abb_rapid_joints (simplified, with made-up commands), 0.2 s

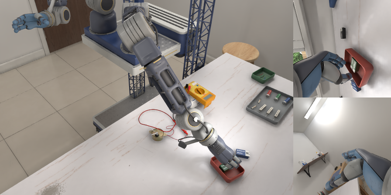R joints 1 21 23 142 -13 -83 86, 638 94 409, 35 92 17, 92 -37 12, 81, tips 13 -10 103, 18 89 104, 3 90 105, -11 90 102. L joints 46 70 -33 79 -62 15 67, 356 780 51, -61 17 -78, -28 -96 0, 30, tips 12 -18 104, 18 -61 106, 4 -61 105, -10 -62 102. Torso joints 527. Camera 914 975 791, -51 -56 -66, -73 68 -1
T_ROB_R: MoveAbsJ [0.8,21.1,22.5,141.9,-12.6,-82.7,86.3], v10, fine, tool0;
T_ROB_R: g_MoveTo 80.6;
T_ROB_R: Set_thumb [12.5,-10.3,103.3];
T_ROB_R: Set_index [17.8,89.0,104.3];
T_ROB_R: Set_middle [3.3,89.6,105.3];
T_ROB_R: Set_ring [-10.6,89.9,102.2];
T_ROB_L: MoveAbsJ [46.4,69.7,-33.2,78.9,-62.2,14.9,67.0], v10, fine, tool0;
T_ROB_L: g_MoveTo 29.9;
T_ROB_L: Set_thumb [12.2,-18.3,103.9];
T_ROB_L: Set_index [17.7,-61.0,105.8];
T_ROB_L: Set_middle [3.7,-60.7,105.4];
T_ROB_L: Set_ring [-10.5,-61.6,102.4];
Set_torso [526.7];

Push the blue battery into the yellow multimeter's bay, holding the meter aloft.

T_ROB_L: MoveAbsJ [44.0,69.5,-43.5,86.7,-67.1,-1.8,70.8], v300, fine, tool0;
T_ROB_L: g_MoveTo 30.0;
T_ROB_L: Set_thumb [12.3,-18.2,103.9];
T_ROB_L: Set_index [17.7,-60.4,104.9];
T_ROB_L: Set_middle [3.7,-60.5,105.3];
T_ROB_L: Set_ring [-10.4,-61.9,102.4];
